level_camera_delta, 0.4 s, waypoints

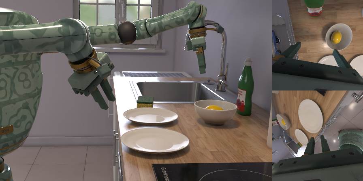R -71 217 863, 36 83 43, -54 56 -63, 21. L 260 185 1288, 20 98 -4, -21 0 -98, 110. Camera 367, 1 21 98, 100 -2 0

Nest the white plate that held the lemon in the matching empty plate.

R542564480522500481500 L499495511500498501500
